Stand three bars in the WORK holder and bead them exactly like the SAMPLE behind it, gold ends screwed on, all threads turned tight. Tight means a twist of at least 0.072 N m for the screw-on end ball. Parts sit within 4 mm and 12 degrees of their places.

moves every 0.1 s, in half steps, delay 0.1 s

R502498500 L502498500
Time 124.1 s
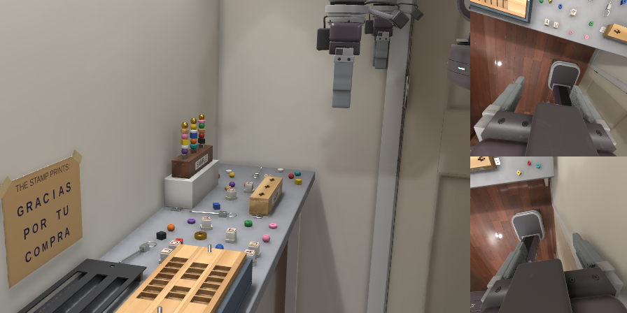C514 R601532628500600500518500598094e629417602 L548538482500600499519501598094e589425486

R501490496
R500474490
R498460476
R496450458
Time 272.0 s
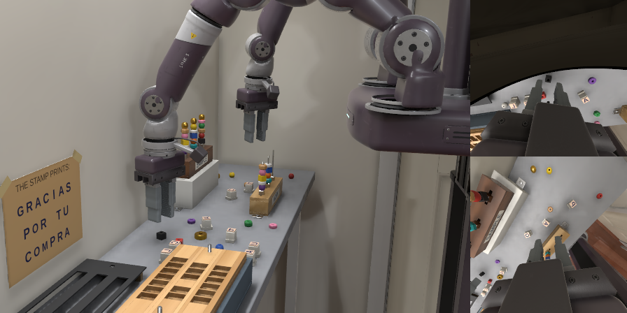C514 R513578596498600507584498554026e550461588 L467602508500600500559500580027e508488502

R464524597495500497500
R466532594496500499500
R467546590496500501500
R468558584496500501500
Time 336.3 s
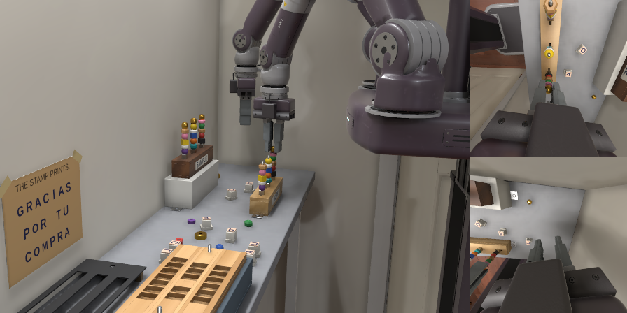C514 R510575637500600500497500600027e548464613 L526583585500600500420500560015e548473545

L504498497502618500500
L504498497502618500500
L502500498500616500500
L502500498500616502500
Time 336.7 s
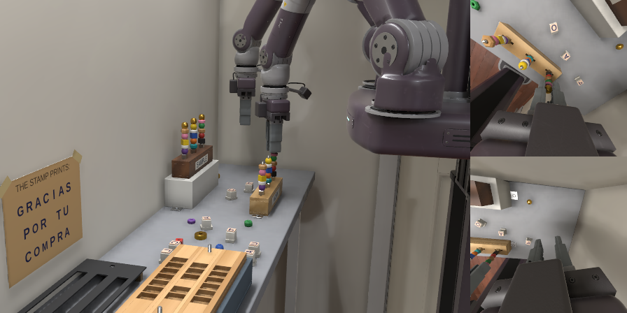C514 R510575637500600500497500600027e548464613 L527583585501600500496500600015e548473545

L502498498502616502500
L502498498502616500500
L502500498500616500500
L502500498500616500500
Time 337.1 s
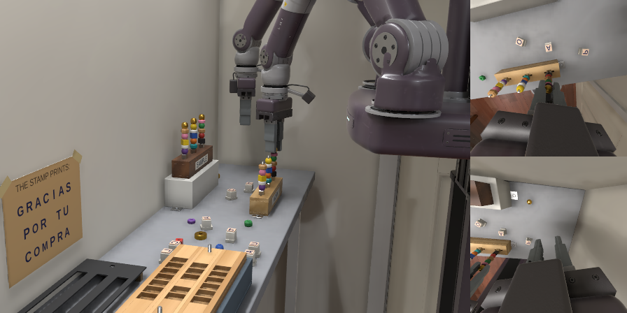C514 R510575637500600500497500600027e548464613 L527583585500600500567500574015e548473545

L502500498500618500500
L502500498502618500500
L502498498502616500500
L502498498502616500500
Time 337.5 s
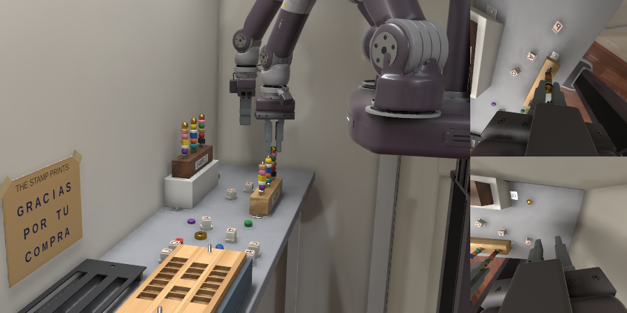C514 R510575637500600500497500600027e548464613 L527583585500600499600500493016e548474545

L502498498502616502500
L502498498502616502500
L502498498500616500500
L502500498500616500500
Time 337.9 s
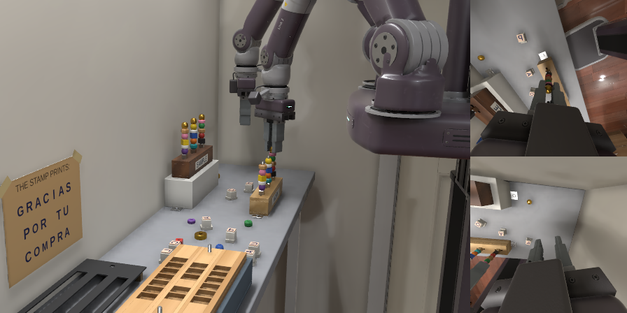C514 R510575637500600500497500600027e548464613 L527583585500600500558500418015e549473545

L502500498502616500500
L502498498502616500500
L502498498502610502500
L502498498502568502500
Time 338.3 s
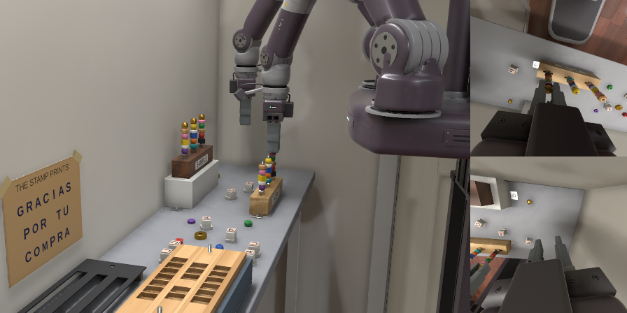C514 R510575637500600500497500600027e548464613 L527583585500600500473500404015e549473545

L502498498500522500500
hold
L502498498500500500500
L502498498500492500510
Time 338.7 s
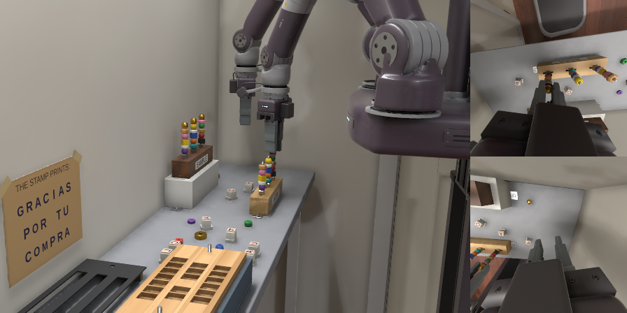C514 R510575637500600500497500600027e548464613 L527583585500600500446500416015e549473545

L502498498500450500507
L502498498500406500500
L502500498500388500500
L500500498500384500500
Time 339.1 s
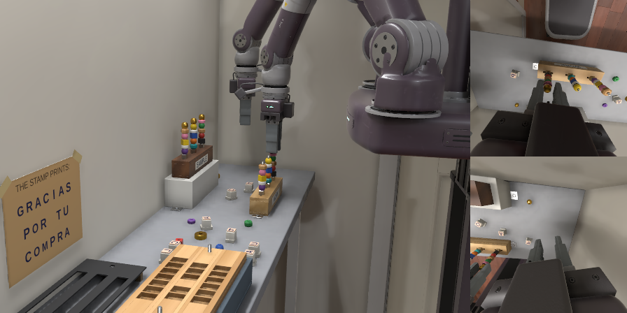C514 R510575637500600500497500600027e548464613 L527583585500600500480500402022e549473545

L502498498500384500500
L502498498500384500500
L502498498500384500500
L502498498498384500500
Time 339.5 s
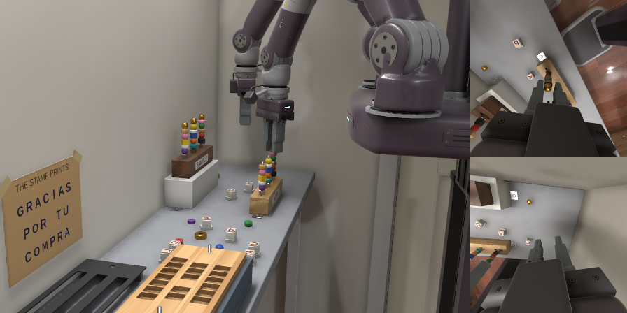C514 R510575637500600500497500600027e548464613 L526584585499600500563501422022e549473545

L502498498498382498500
L502498498500382498500
L502498498500384500500
L502498498500384500500
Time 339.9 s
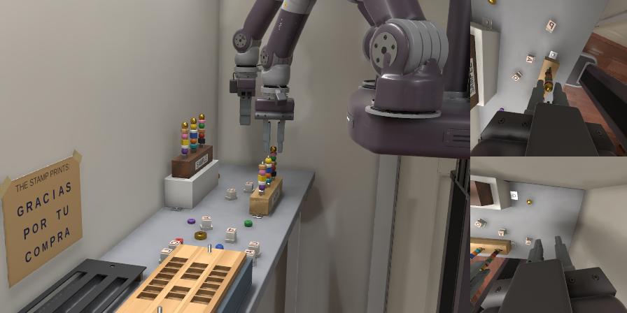C514 R510575637500600500497500600027e548464613 L526584585500600500600500501022e549474545

L502498498500384500500
L502498498500384500500
L502500498500384500500
L502498498500384500500
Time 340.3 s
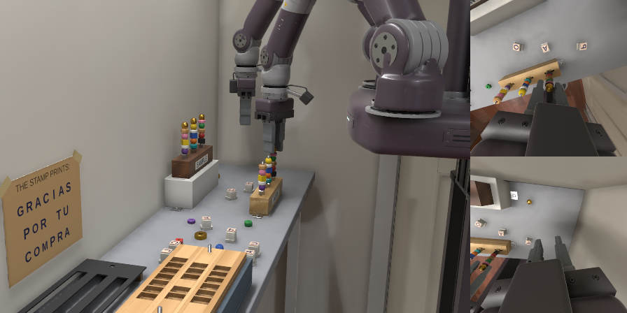C514 R510575637500600500497500600027e548464613 L527584585500600500562500578022e549473545

L502498498500384498500
L502498500500384498500
L500498498498384500500
L500498498498384500500
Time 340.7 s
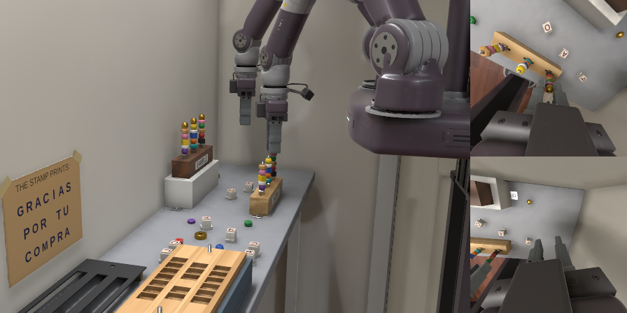C514 R510575637500600500497500600027e548464613 L527584585501600500478500598022e548473545

L502498498500384500500
L502498498500384500500
L502498498500384500500
L502498498498400500489
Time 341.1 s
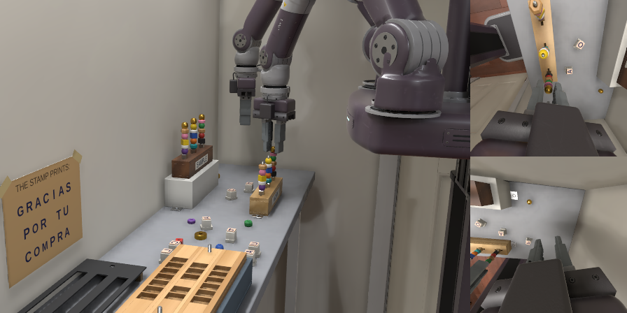C514 R510575637500600500497500600027e548464613 L526584585501600500411501545022e548473545

L502498498500482500500
L502498500502570502500
L502498498502610502500
L502498498500616500500
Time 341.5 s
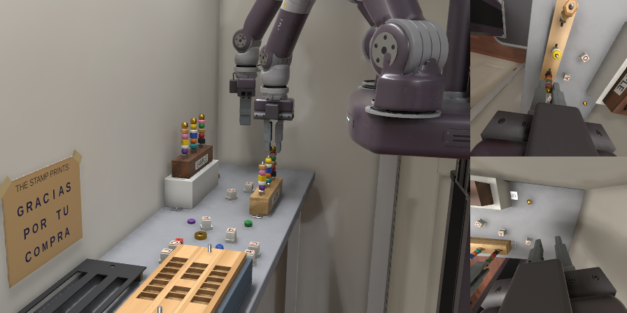C514 R510575637500600500497500600027e548464613 L526584585500600500405500530015e548473545

L502498498500616500500
L502498498500616500500
L502498498502616500500
L502498498502616500500
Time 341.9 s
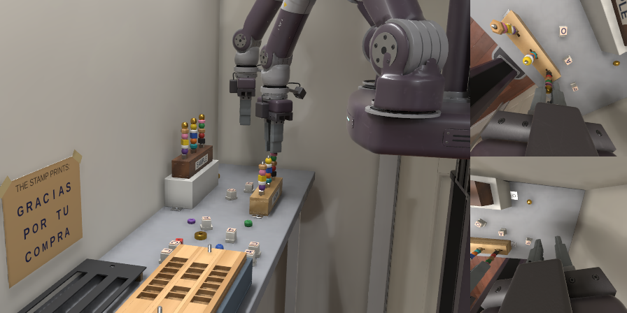C514 R510575637500600500497500600027e548464613 L526584585500600500463500593015e548473545

L502498498500616500500
L502498498500618500500
L502500498502618500500
L502500498502616502500
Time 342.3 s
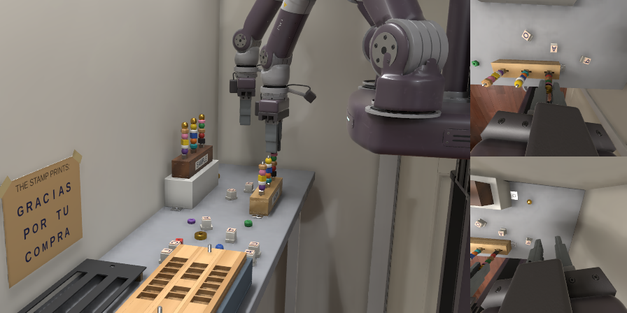C514 R510575637500600500497500600027e548464613 L526584585500600499550500587015e548474545

L501498496500616502500
L502498498500616500500
L502498498500616500500
L502500498502616500500
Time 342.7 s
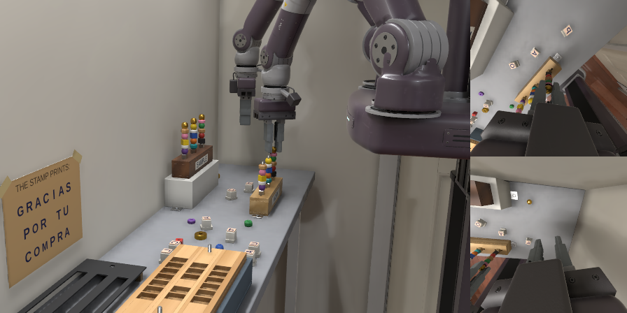C514 R510575637500600500497500600027e548464613 L526584585500600500599500516015e548474545

L502498498502616500500
L502498498502616500500
L502498498502618502500
L502500498502618502500
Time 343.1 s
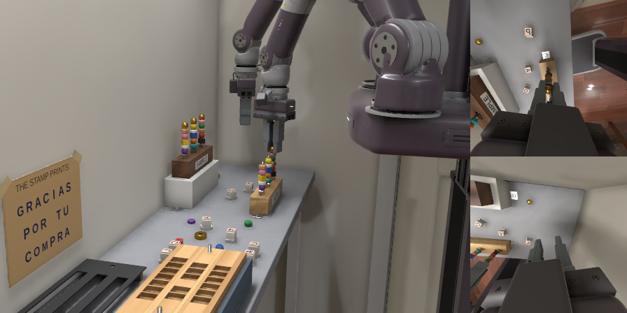C514 R510575637500600500497500600027e548464613 L526584585500600500575500433015e548474545

L502500498500616502500
L502498498500616500500
L502498498500616500500
L502498498502608500500
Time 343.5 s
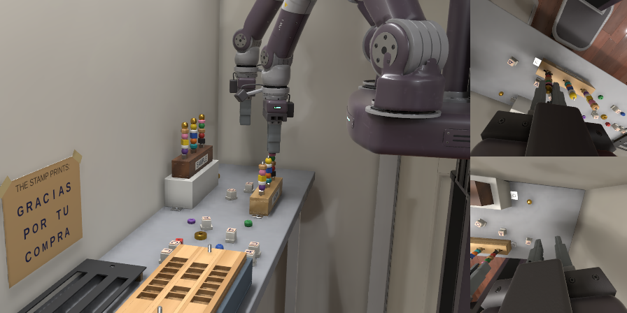C514 R510575637500600500497500600027e548464613 L527584585500600500495500400015e549474545

L502498498502568500500
hold
hold
hold
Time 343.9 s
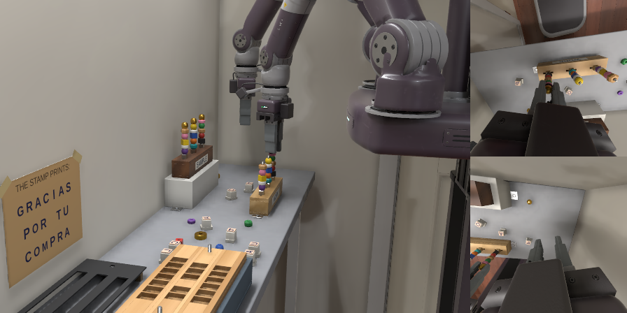C514 R510575637500600500497500600027e548464613 L526584585500600500446500416015e548474545

L502498498500454500510
L502498498500408500507
L502498498498392500500
L502500498498390500500
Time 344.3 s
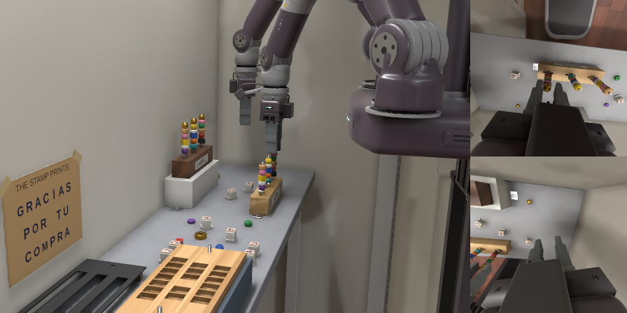C514 R510575637500600500497500600027e548464613 L526584585500600500477500403022e548473545

L502500498498390500500
L502498498500390500500
L502496498500392500500
L502498498498392500500
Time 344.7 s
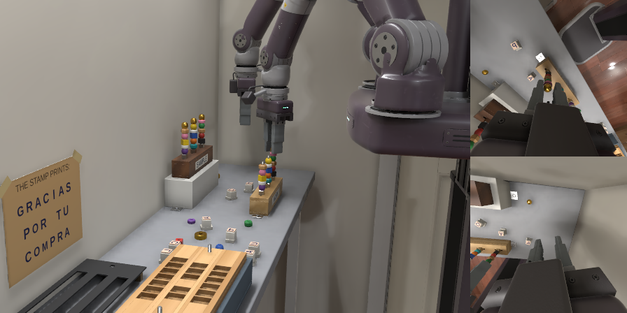C514 R510575637500600500497500600027e548464613 L526584585500600500557500418022e549474545

L502498498498390500500
L502498498500390500500
L502498498500390500500
L502498498500390500500
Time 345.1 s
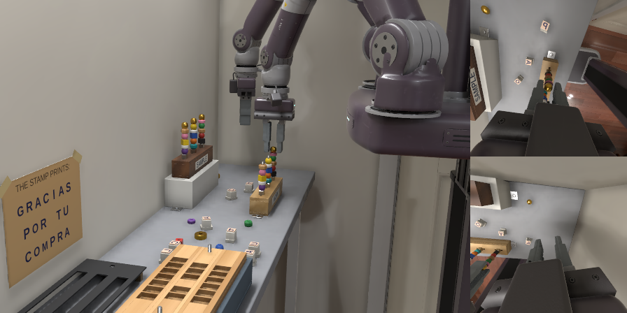C514 R510575637500600500497500600027e548464613 L527584585500600500600500498022e549474545

L502498498500392500500
L502498498500392498500
L502498498500390498500
L502498498498390500500
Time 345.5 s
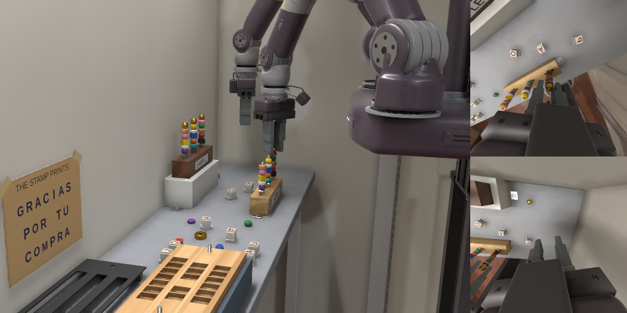C514 R510575637500600500497500600027e548464613 L527584585500600500576500565022e548473545

L502498498498392500500
L502498500500392500500
L502498498500390500500
L502498498500390500500
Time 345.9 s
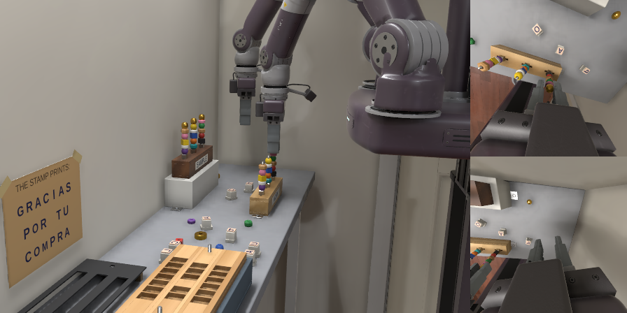C514 R510575637500600500497500600027e548464613 L527584585501600500502500600022e548474545

L500498498500390500500
L502498498500392500500
L502498498498392500500
L502498498498390500500
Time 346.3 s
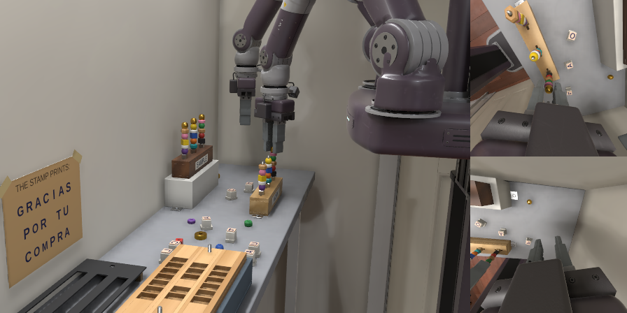C514 R510575637500600500497500600027e548464613 L527584585500600501427500568022e548473545

L502500498500390500500
L502500498500398500478
L502498498500438500500
L502498498500480500500
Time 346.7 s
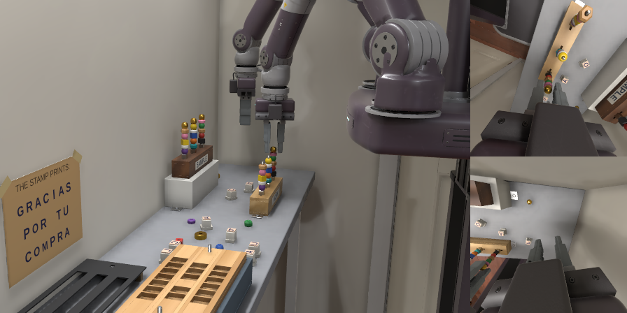C514 R510575637500600500497500600027e548464613 L527584585500600500400500494015e548473545

hold
L502498498500500500500
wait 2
L502496498500544502500
L502496498500590502500
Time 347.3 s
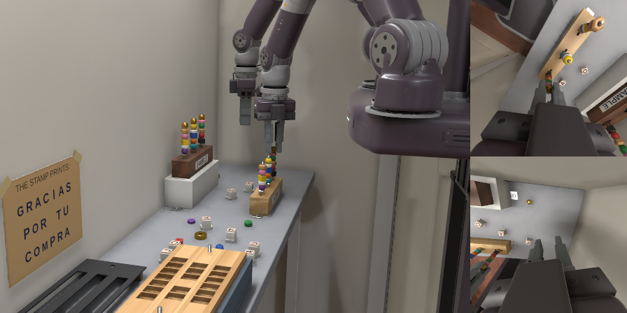C514 R510575637500600500497500600027e548464613 L527584585500600500401500489015e549473545

L502498498502604500500
L502498498502604500500
L502498498500604500500
L502498498500604500500
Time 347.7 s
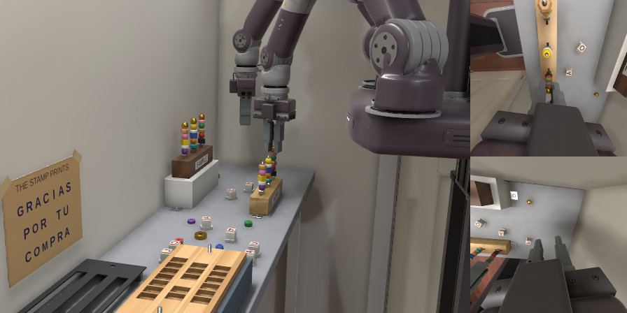C514 R510575637500600500497500600027e548464613 L526584585500600501416499555015e549473545

L502498498502604500500
L502498498502606500500
L502498498500606500500
L502498498500604500500
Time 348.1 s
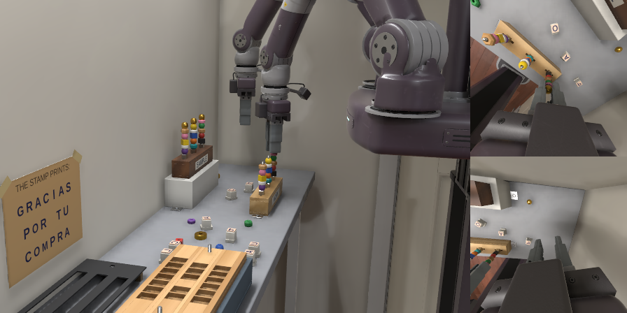C514 R510575637500600500497500600027e548464613 L526584585500600501481499598015e548473545

L502498498500604500500
L502498498500604500500
L502498498502606500500
L502498498502606500500
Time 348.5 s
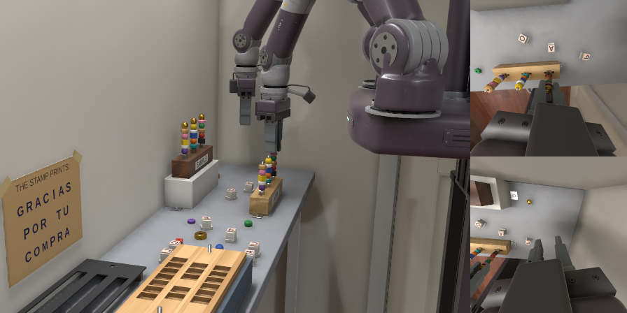C514 R510575637500600500497500600027e548464613 L526584585500600500557500582015e548473545

L502498498500604500500
L504498497500604500500
L504498497502604500500
L502498498502602500500
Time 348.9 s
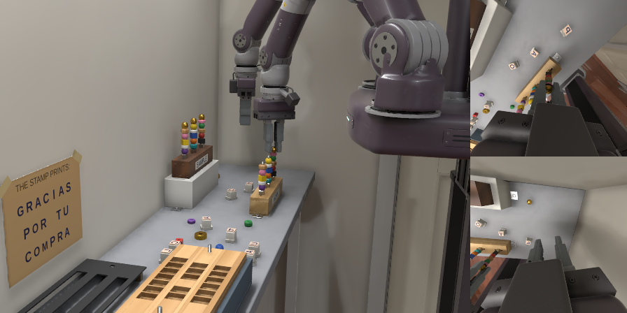C514 R510575637500600500497500600027e548464613 L526584585500600499599500515015e548474545

L502498498502584500500
L502498498500564500500
L502498498500556500500
L502498498500554500500
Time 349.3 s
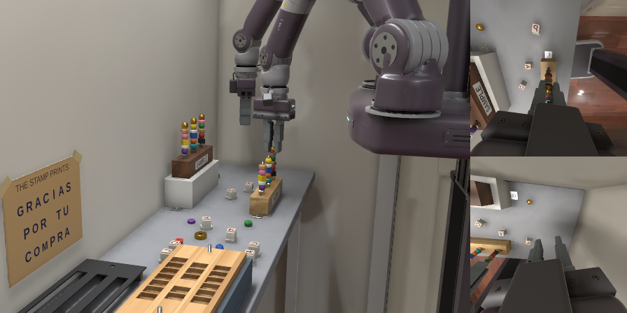C514 R510575637500600500497500600027e548464613 L526584585500600500588499453015e548474545

L503498495500554500500
L503498495500554500500
L502498498500554500500
L502498498500554500500
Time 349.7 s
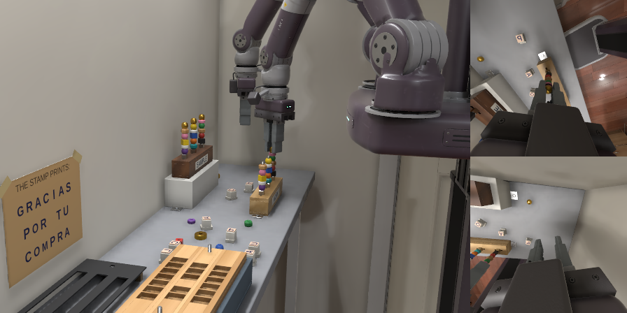C514 R510575637500600500497500600027e548464613 L527584585500600499557499418015e549474545

L502498498502554500500
L502498498502554500500
L502498498500554500500
L502498498500552500500
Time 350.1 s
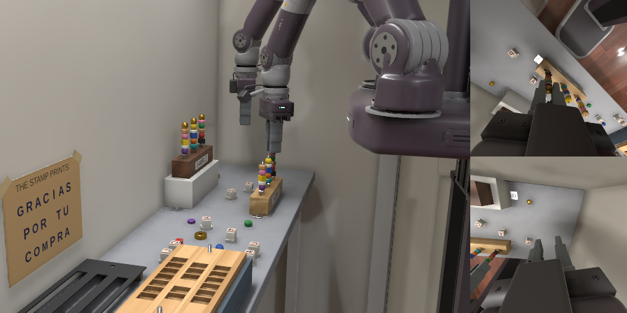C514 R510575637500600500497500600027e548464613 L527584585500600500524500403015e549474545

L502498498500538500500
L502498498500524500500
L502498498500520500500
L500498498500520500500
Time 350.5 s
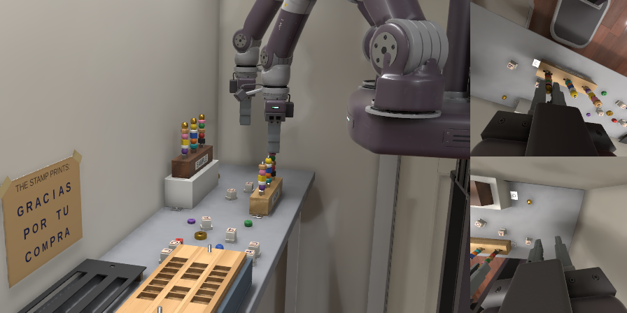C514 R510575637500600500497500600027e548464613 L527584585500600499495499400015e549474545

L502498498500494500500
hold
hold
hold
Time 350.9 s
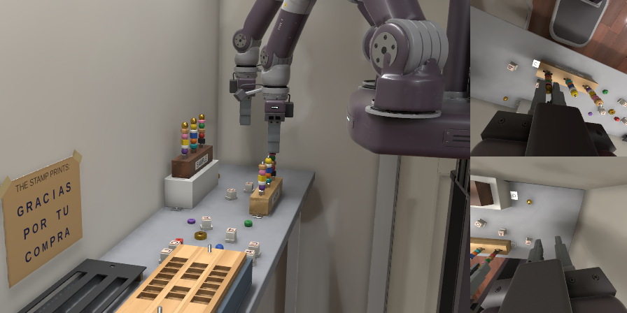C514 R510575637500600500497500600027e548464613 L527584585500600499494499400015e549474545

hold
L502498498500500500511
hold
hold
hold
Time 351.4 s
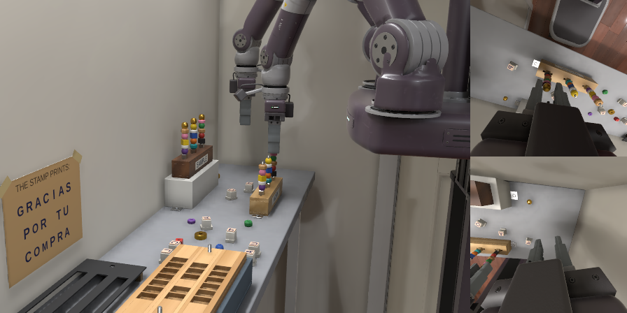C514 R510575637500600500497500600027e548464613 L527584585500600499494499400026e549474545

hold
hold
R486504488500496500500 L502478498
R468514475500490500500 L501460496
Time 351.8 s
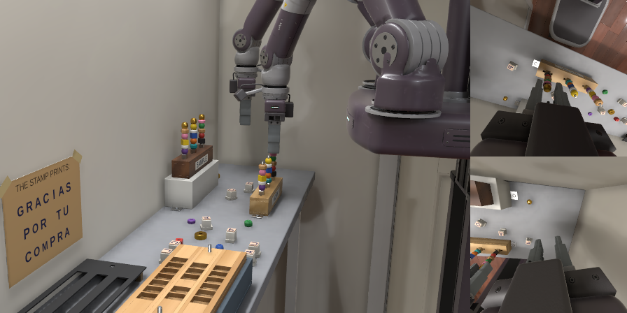C514 R509575637500600500497500600027e548464613 L527583585500600499494499400026e549474545

R448530462500484500500 L495454481500488500500
R434548452500480500500 L489458467500476500500
R436566453500480500500 L485468458500468500500
R450578463500484502500 L482478452500464500500
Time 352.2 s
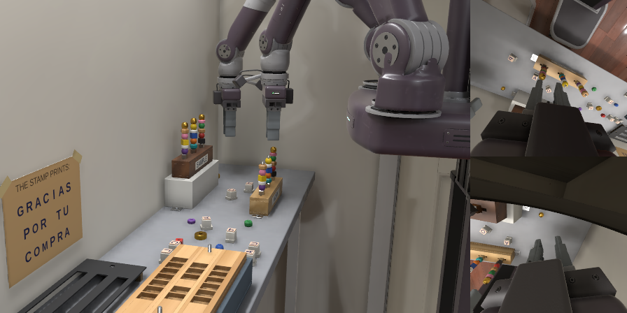C514 R497583628501600500484500599027e539471610 L525574580500600500506500400026e550467540

R470572476500490502500 L482484450500464500500
R486556488500494502500 L484488452498464500500
R495536495 L484490450498464500500
R499522496 L484490450498464500500
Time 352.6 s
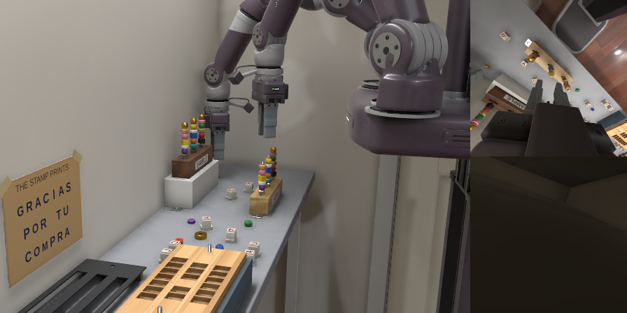C514 R491598624501600500477500597027e530484609 L521571570500600500533500406026e548462533

R501512496 L484492450500464500500
R502506498 L482496450500464500500
L482496450498464500500
L482496450498464500500
